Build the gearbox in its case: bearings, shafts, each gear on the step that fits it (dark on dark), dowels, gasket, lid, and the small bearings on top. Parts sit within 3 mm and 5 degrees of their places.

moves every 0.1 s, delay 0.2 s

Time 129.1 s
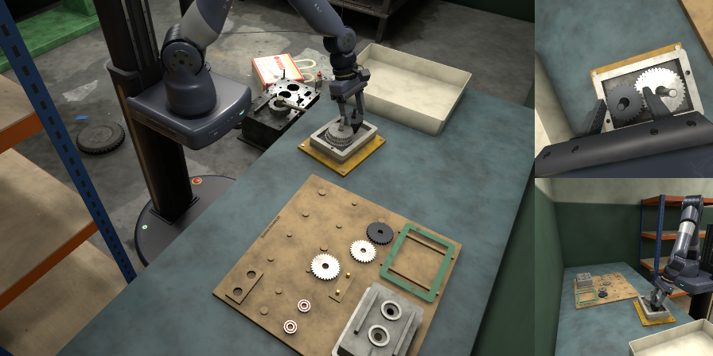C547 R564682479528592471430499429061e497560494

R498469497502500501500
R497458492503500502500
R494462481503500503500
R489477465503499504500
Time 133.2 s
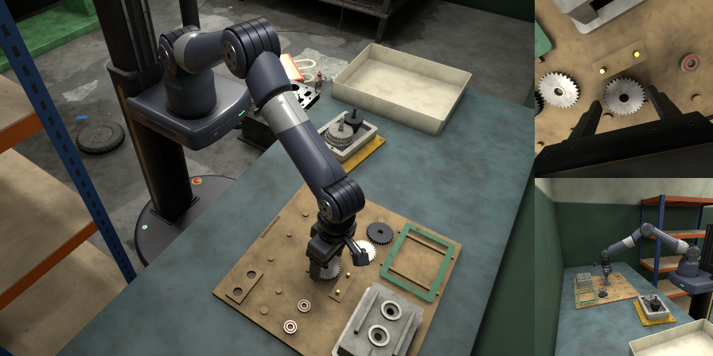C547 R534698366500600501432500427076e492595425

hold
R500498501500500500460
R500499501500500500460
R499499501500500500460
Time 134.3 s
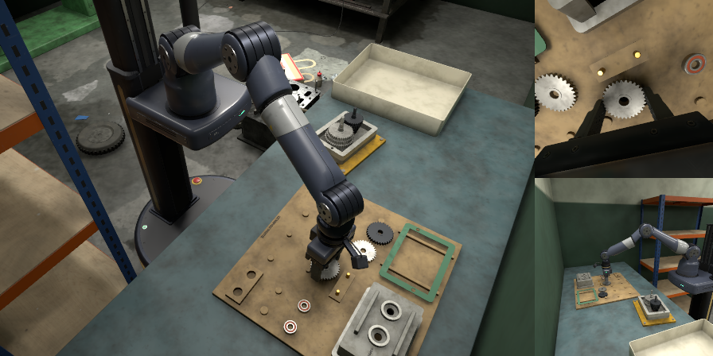C547 R534700366499600501432500427063e492597424

hold
R500486503500498500500
R501473508500495500500
R504463521499491500500
R506463534500489500500
R508467544500488500500
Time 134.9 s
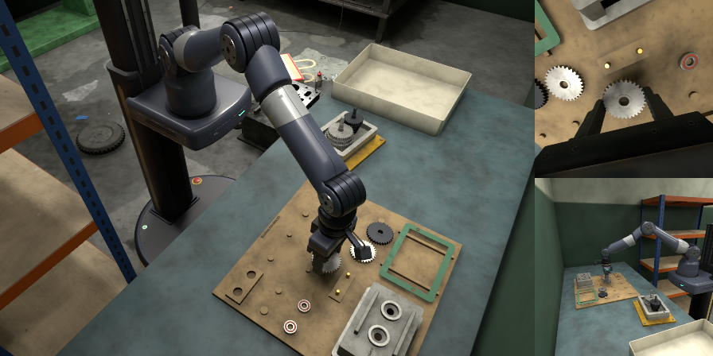C547 R535691370499600500438500422063e491589429

R509475549500487500500
R510480553500487500500
R510483553501488500500
R510484554501487500500
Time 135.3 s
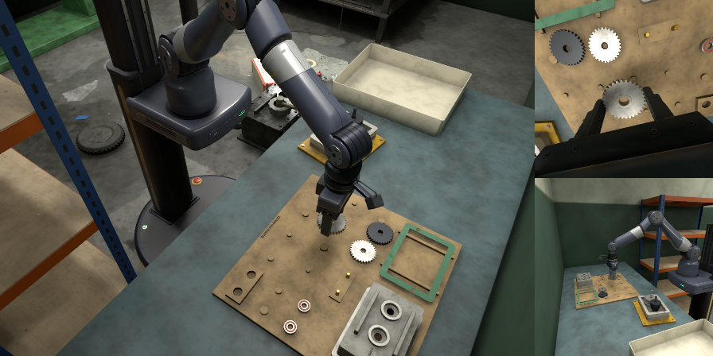C547 R538679390499600500453499412063e490574442

R509485553500487500500
R509486553500488500500
R509486554501488500500
R509486554501487500500
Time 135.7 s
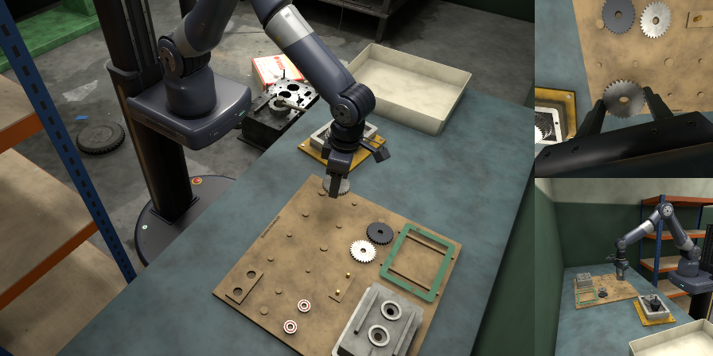C547 R542674410499600500469499405063e490566452

R510485554500487500500
R510485553500488500500
R509486552501488500500
R509487553501487500500
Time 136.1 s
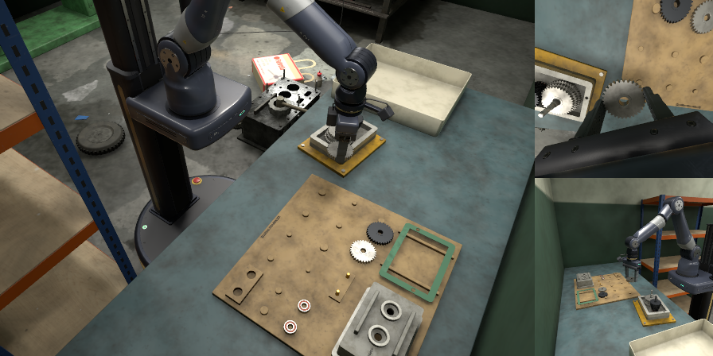C547 R546668434499600499487499401063e488559466

R510489554500487500500
R510493554500488500500
R509499551501488500500
R506508535501491500500
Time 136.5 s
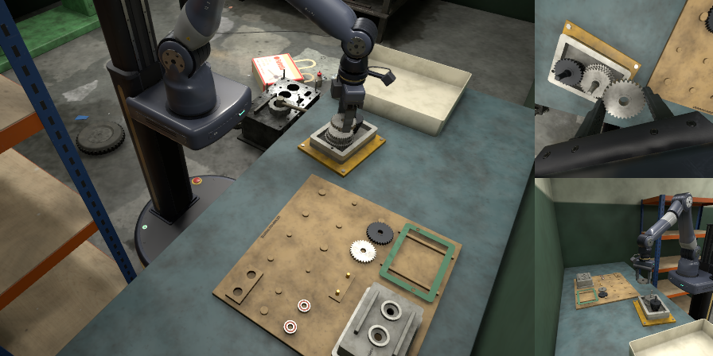C547 R551664457499600499506499400063e487555477

R503515518500494500500
R501512506
hold
hold
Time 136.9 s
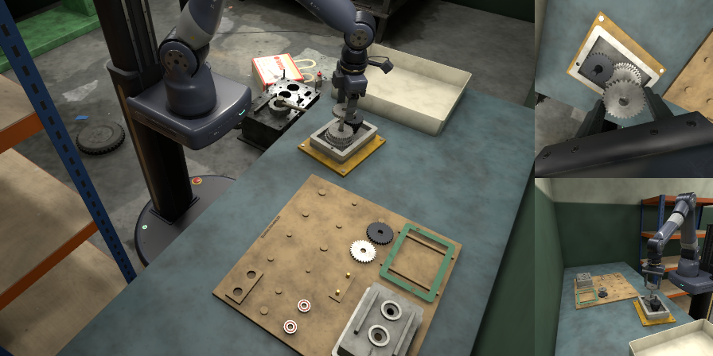C547 R553668470499600499518499402063e489556483

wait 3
R498499499
R498499498
hold
hold
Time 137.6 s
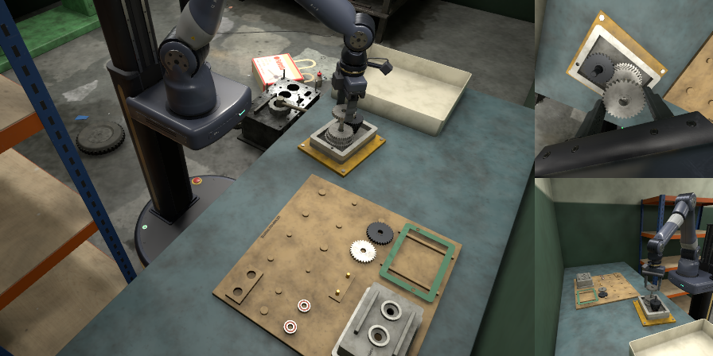C547 R553669469499600499518500402063e490556483

hold
R499508500
R499518500
R499523500
R499520500
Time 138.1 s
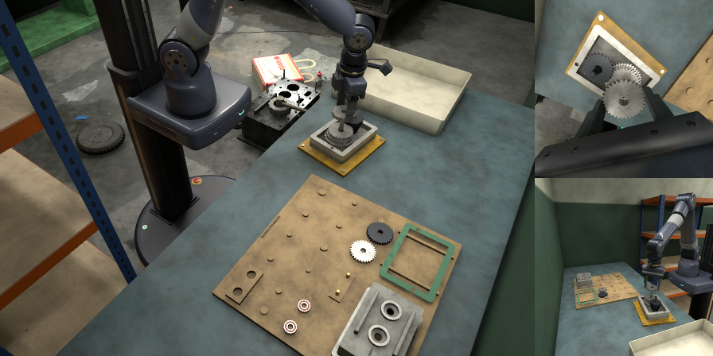C547 R553671469499600499518500402063e492557482

R499516500
R499511500
R498507500
R499506499
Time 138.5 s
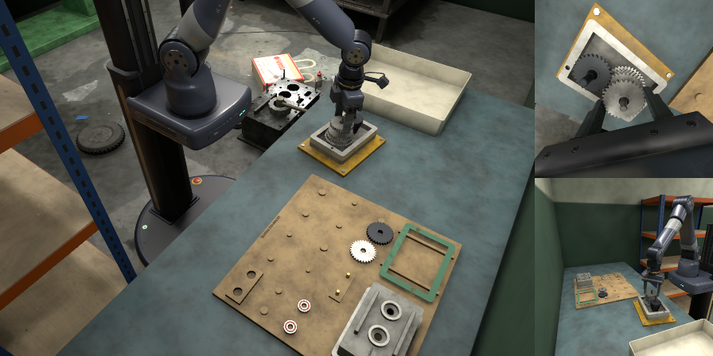C547 R553679469499600499518500402063e496560481

R499503499
hold
hold
R499500500500500500510
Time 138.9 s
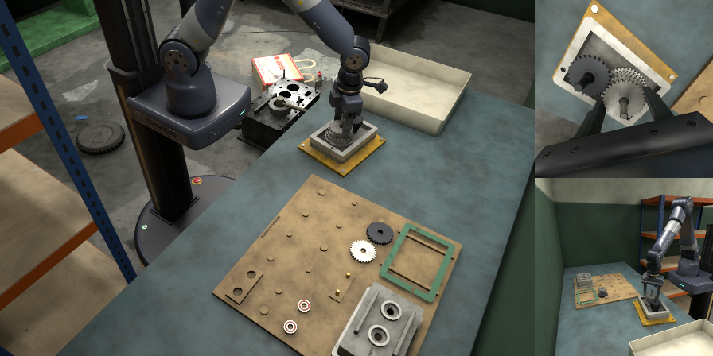C547 R553682470499600500518500402063e498561481

R499500500500500500506
hold
hold
R499493499
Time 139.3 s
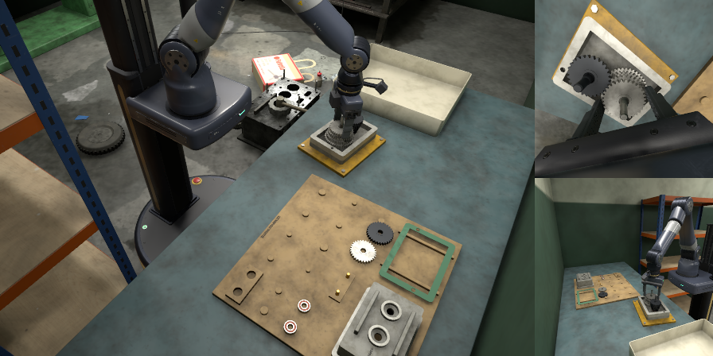C547 R553683469499600500518500402069e498562481

R499482499
R499470495500501499500
R501460488500503500500
R504462475500504500500
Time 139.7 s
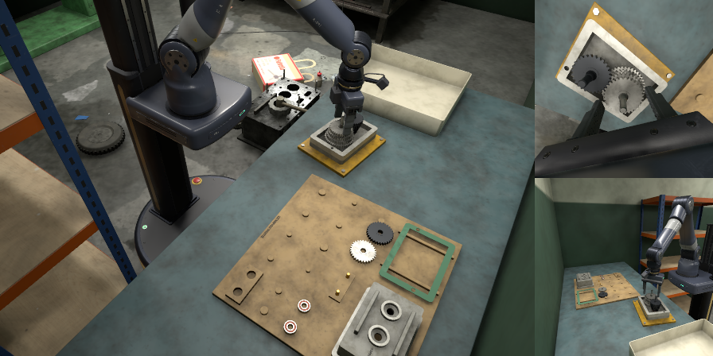C547 R553676469499600499518500402069e494559481

R507474461500504500500
R508489453500503500500
R509501449500503500500
R509509448500503500503
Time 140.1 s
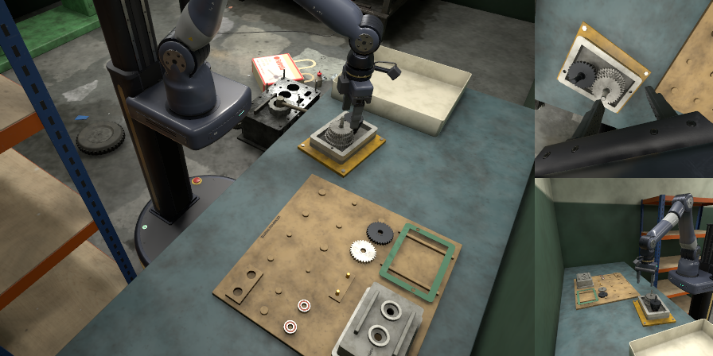C547 R556664454499600500512500401069e491558476

R509514450500504500500
R509516450500504500500
R509516451499503500500
R509516450499503500500
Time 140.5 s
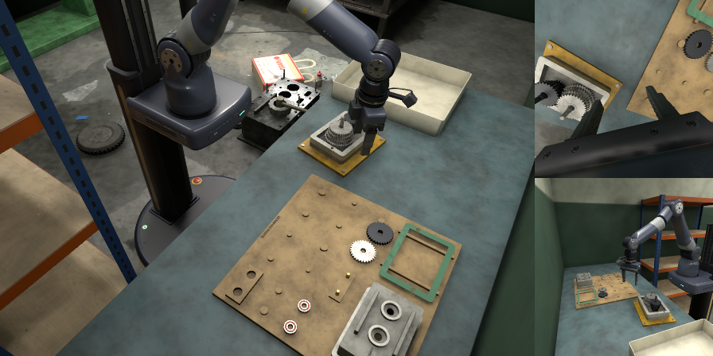C547 R560669435499600501507501400072e496563468

R509517450500504499500
R509518451500504499503
R508518453499503500500
R508520454499503500500
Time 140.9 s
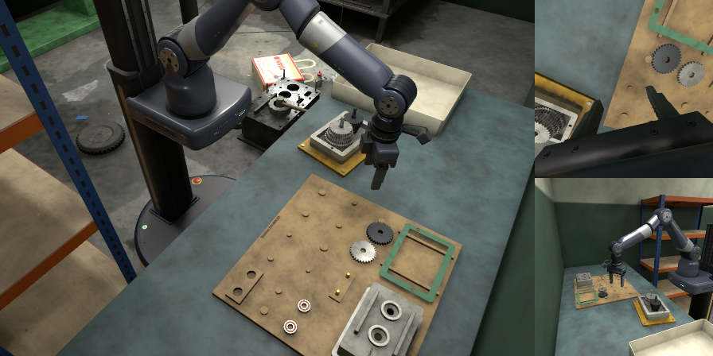C547 R565676413499600501502501400072e502575455

R508524456499504499500
R506525464
R504524478500502500500
R502517490
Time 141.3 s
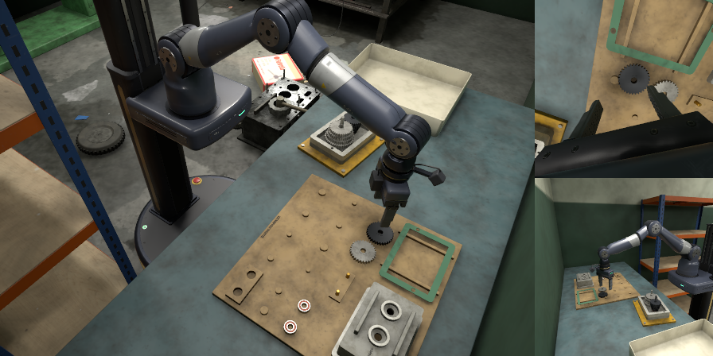C547 R569686394499600500497500400075e507592443

R500508497
R499501500499500499500
hold
hold
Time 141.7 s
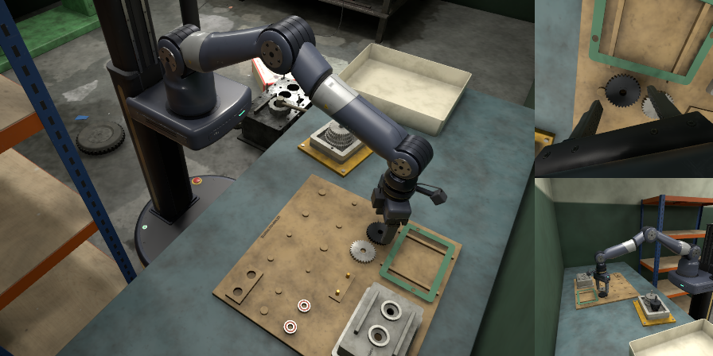C547 R569692389499600500496500400075e509601438

R500506500
R500512500
R499515501
R499512501
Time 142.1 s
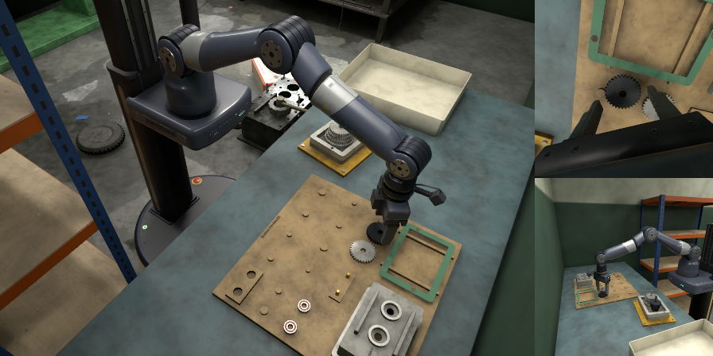C547 R570695389499600500496500400075e510602438

R499508501
hold
hold
R499499500500500500460
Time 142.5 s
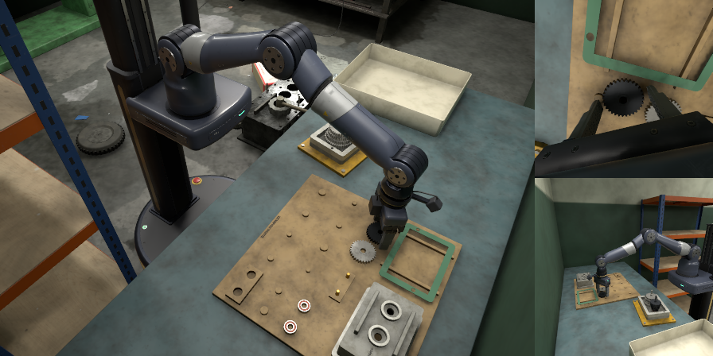C547 R570699390499600500496500400075e510604438

R499499500500500500460
R499499500500500500460
R499499500500500500460
R499499500500500500490
R499499500500500500490
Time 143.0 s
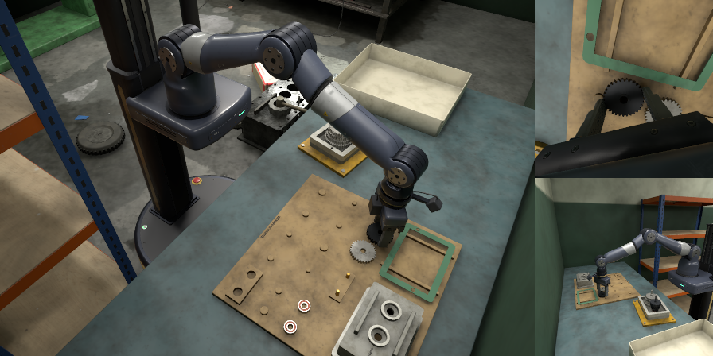C547 R570699390499600500496500400061e510604438

R499499500500500500490
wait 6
R499499501
hold
hold
R499486503
R499473507
R499463519500499499500
R497462533500498500500
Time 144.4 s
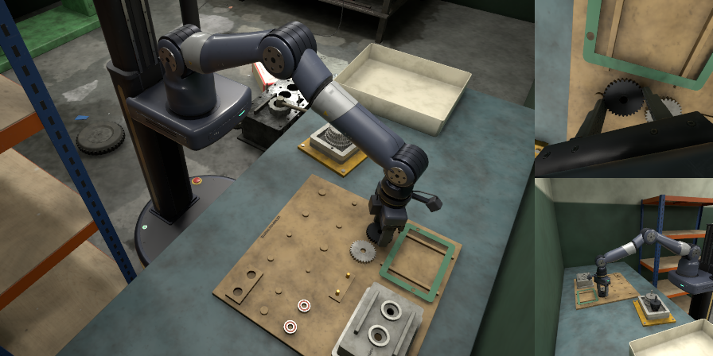C547 R569695390499600500496500400061e510600439

R497466543500498500500
R496473548500498500500
R496478551500498500500
R496481552500497501500
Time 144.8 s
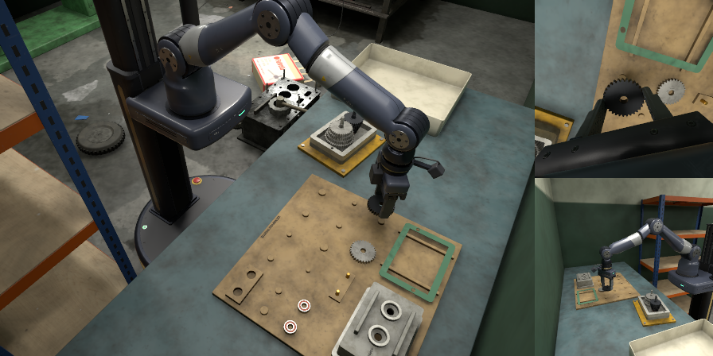C547 R569682402500600500498500400061e507587447

R496483553
R496484552501498500500
R496484552501498500500
R495484553500498500500
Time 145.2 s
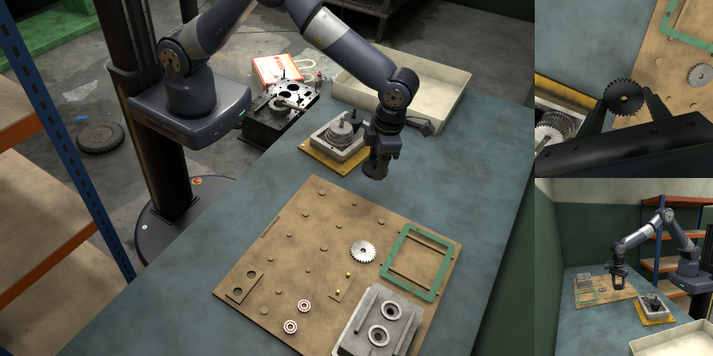C547 R567674425499600499501499400061e503573460

R496484552500498500500
R496484552501498500500
R496485553501498500500
R495487553500497500500
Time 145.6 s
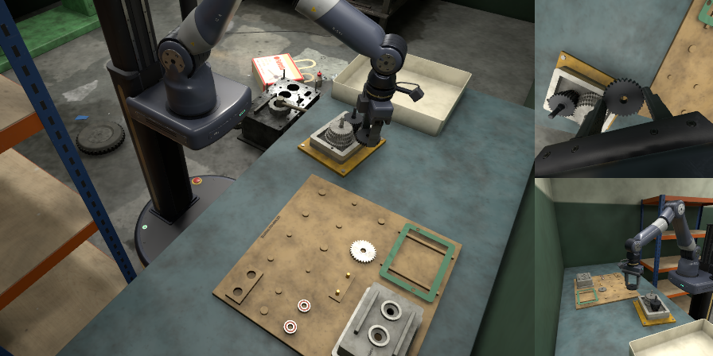C547 R566668447499600499504499400061e499564472

R495492552
R496497550501498500500
R497507535
R498514518500499500500
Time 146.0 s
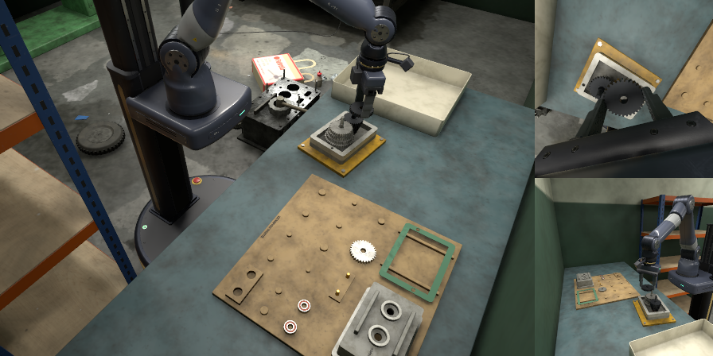C547 R564663470499600499508499400061e494559483

R499511506
hold
hold
hold
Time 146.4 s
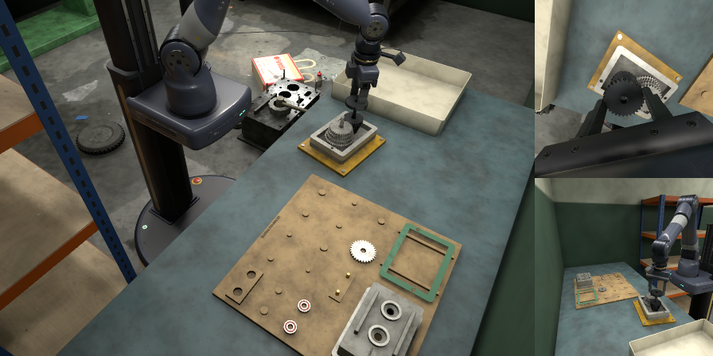C547 R563668481499600499509499400061e496559487

hold
hold
R499499499
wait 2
R499498499
hold
R498500499
R498507500
R499514500
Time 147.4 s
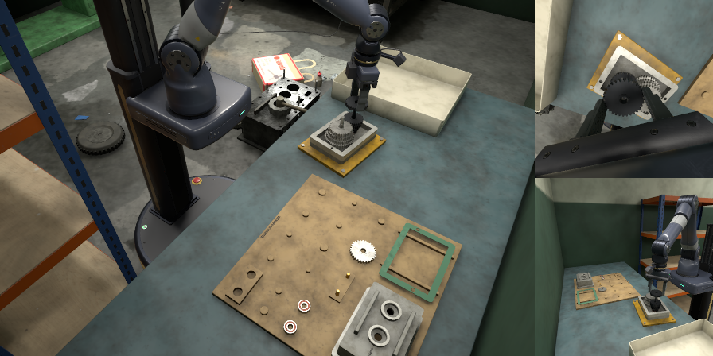C547 R563668480499600499509499400061e496559487

R499516499
R499515499
R499511500
R499507500
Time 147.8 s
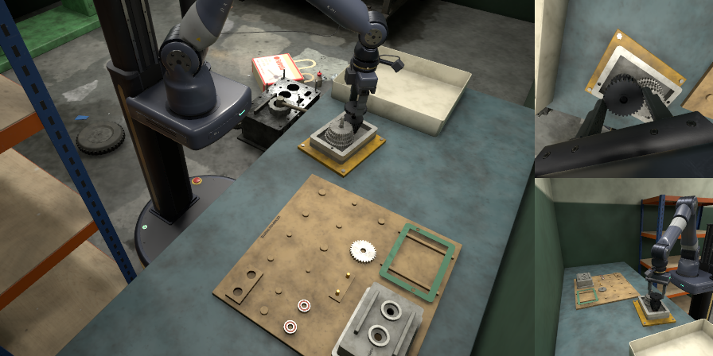C547 R563673480499600499509499400061e498561487

R498506500
R499505499
R499502499
hold
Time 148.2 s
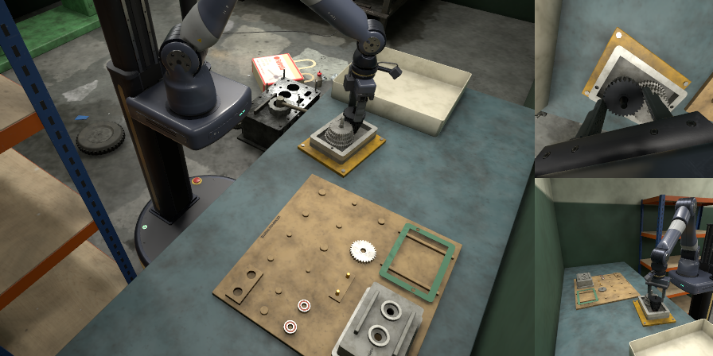C547 R563678480499600499509499400061e501563487

hold
R499500500500500500510
R499500500500500500506
hold
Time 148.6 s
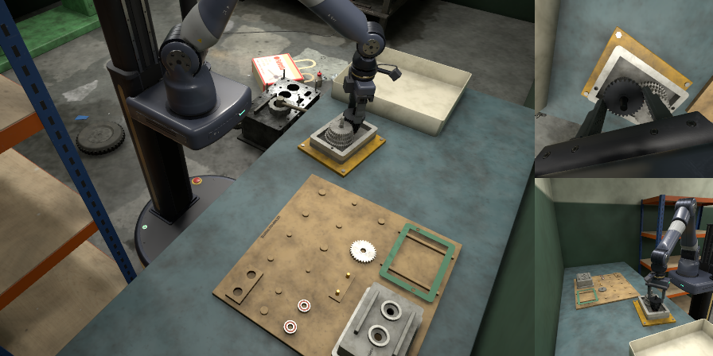C547 R563679480499600499509499400063e501564486

hold
R498492499
R498481498
R498470491
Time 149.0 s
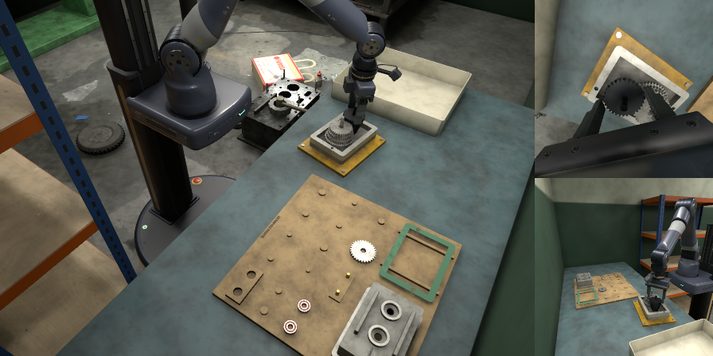C547 R563678480499600499509499400067e501563486

R498465478
R497470463500499500500
R495484451
R495497446
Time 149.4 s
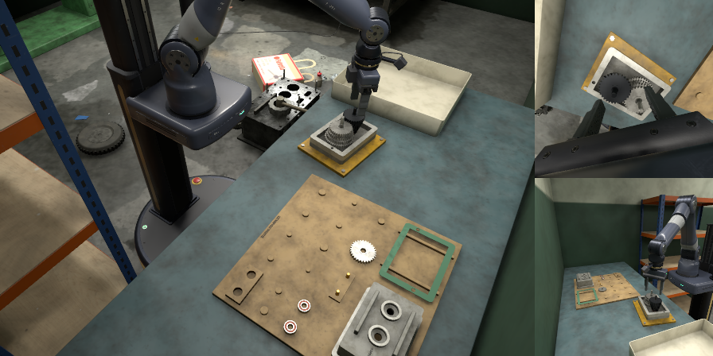C547 R563665471499600499510499401067e494559483

R495506445
R495510445500499500503
R495512446
R496513446
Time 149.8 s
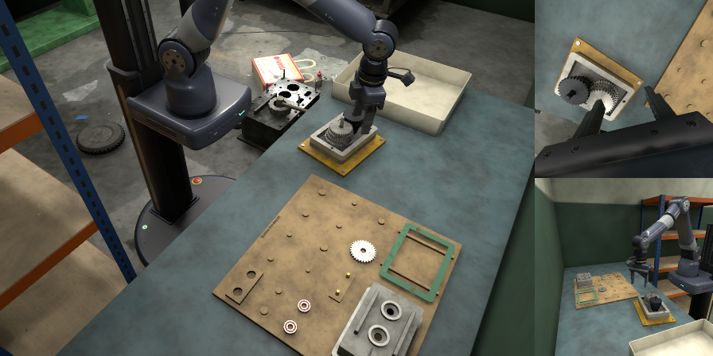C547 R561666451499600500510500401068e495560476

R496513445
R495513446
R495513445
R496512447
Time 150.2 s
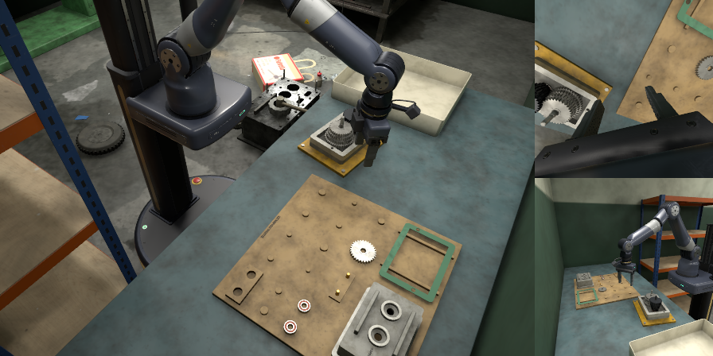C547 R560671427499600500511500401070e498567463

R495512447500499499500
R495514446
R495515446
R496517448499500500500
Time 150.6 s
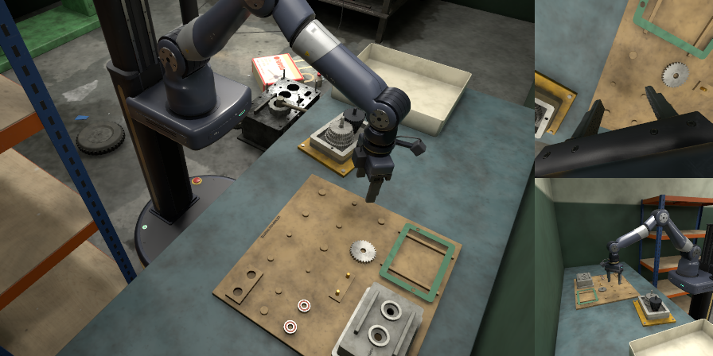C547 R559677404499600501512501401070e500576450

R496521450
R496524459499499500500
R497524473
R499518487
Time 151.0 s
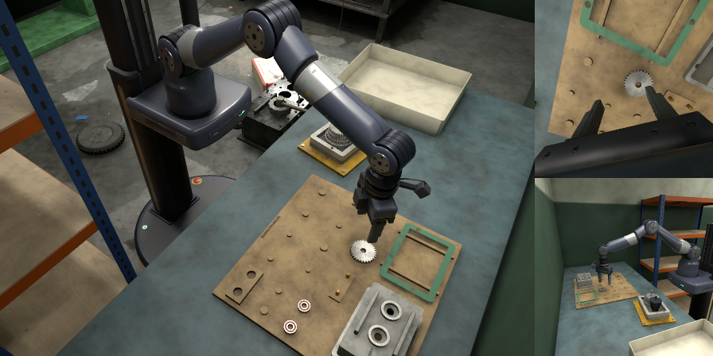C547 R557686382499600501512501401070e502591437

R499508496
hold
hold
hold
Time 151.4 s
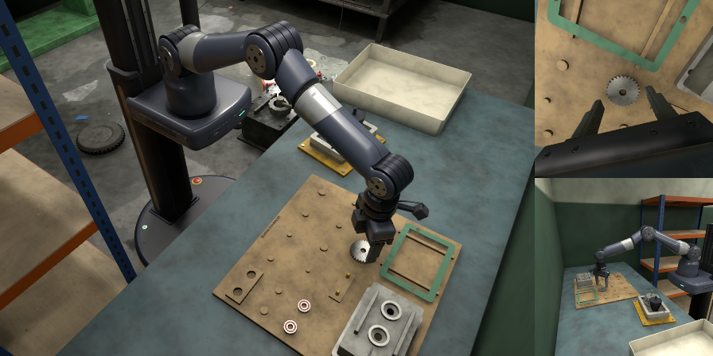C547 R557692376499600500513500401070e503600432

R500499500
R500500500
R500507501
R500514501
R499517501
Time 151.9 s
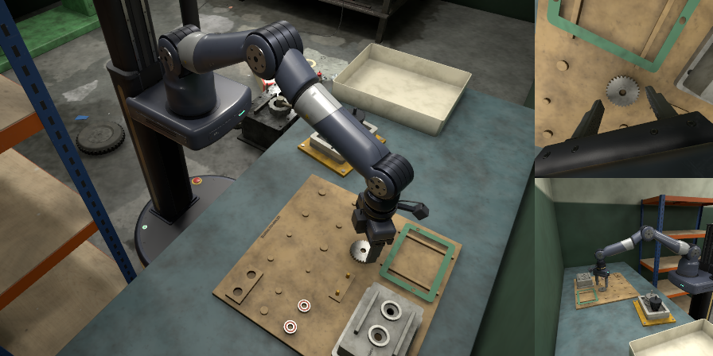C547 R557693376499600500513500401070e503601431

R499515500
R499509500
hold
hold
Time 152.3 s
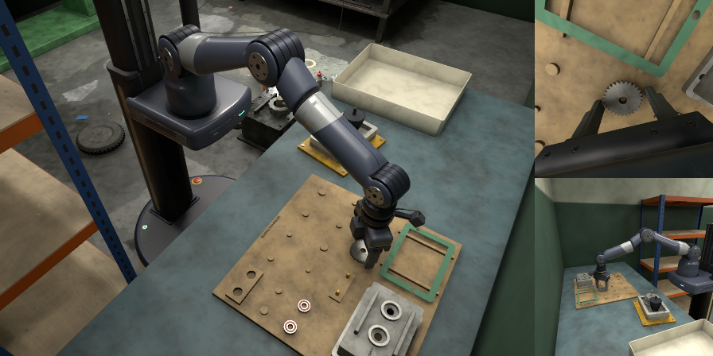C547 R557699376499600500513500401070e504604431

R499498501500500500460
R499499501500500500460
R500499501500500500460
R500499500500500500460
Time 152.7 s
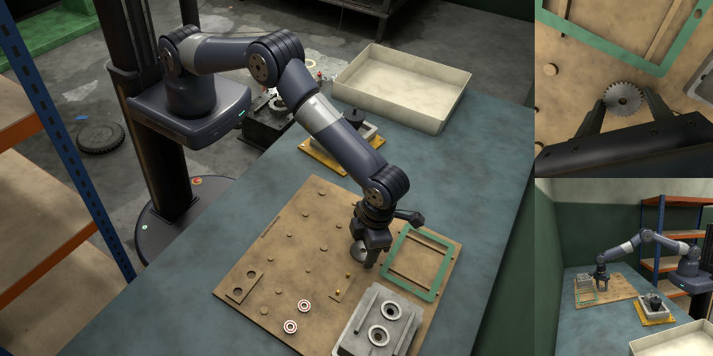C547 R557700376499600500513500401059e504604431

R499499500500500500490
R499499500500500500490
R499499501500500500490
hold
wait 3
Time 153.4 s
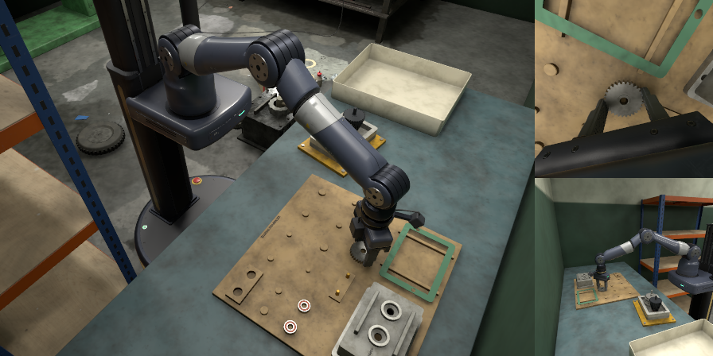C547 R557700376499600500513500401055e504604431

hold
hold
R499499501
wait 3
R499486503500498500500
R499472508500495500500
R499463520500492499500
R498463534500489500500
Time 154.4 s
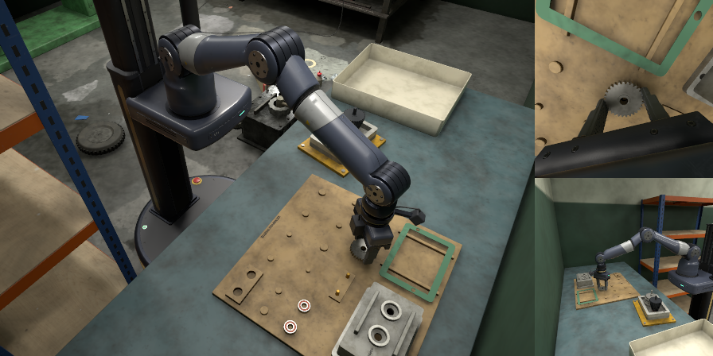C547 R557694378499600500517500401055e503600432

R498466544500487500500
R498473549500487500500
R497479552500488500500
R497482554500488500500
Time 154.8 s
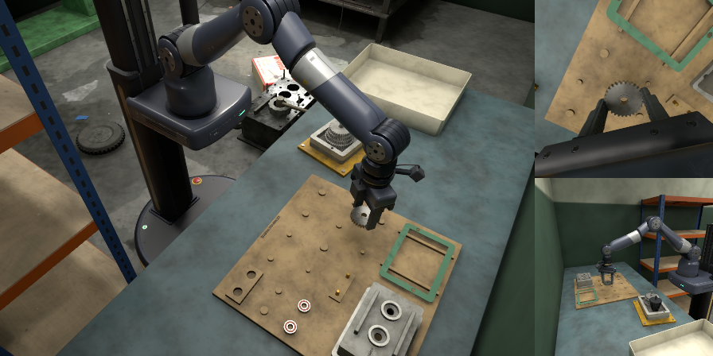C547 R556681395500600500534500406055e500581444

R497483554501487501500
R497484554501487501500
R497485553500488500500
R497484554500487500500
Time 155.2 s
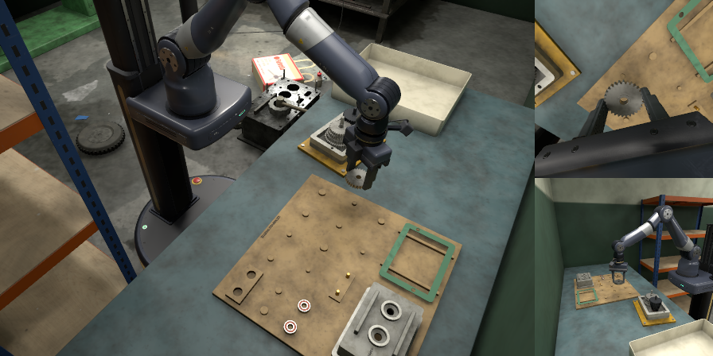C547 R555674416499600500549500413055e497571454

R497484553501487500500
R498484554501487500500
R497485554500488500500
R497487555500487500500
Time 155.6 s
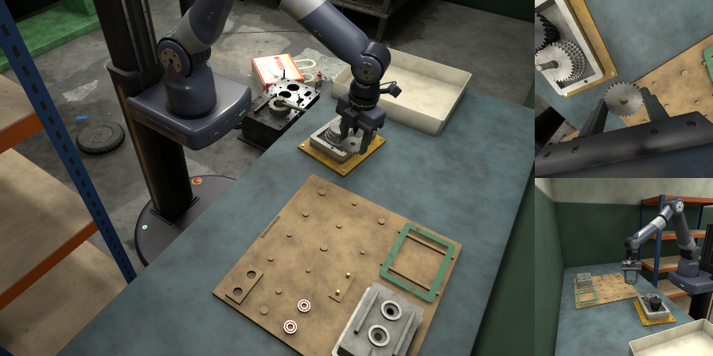C547 R554667442499600500567500425055e492560470

R497492554501487500500
R497497551501488500500
R498507536500491500500
R499514519500495500500
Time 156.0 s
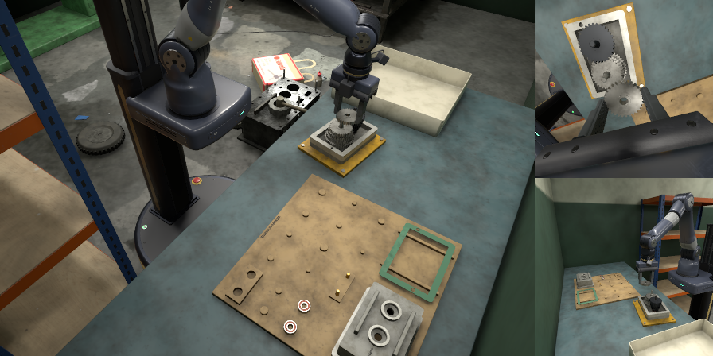C547 R553664462500600499578500438055e488556479

R499511506501498500500
hold
hold
hold
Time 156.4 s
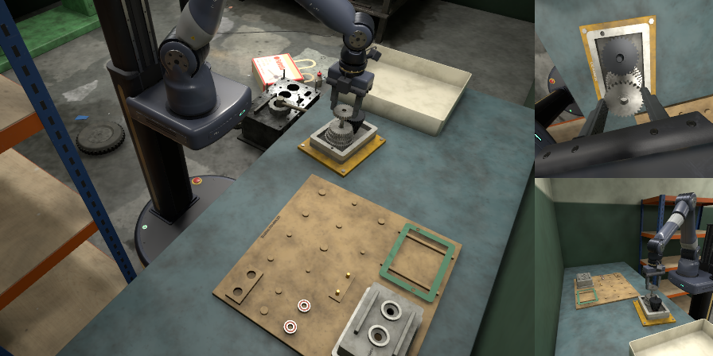C547 R553669470499600500582500443055e489556483

hold
hold
hold
R499499499
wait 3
R499507500
R499515500
R499518500
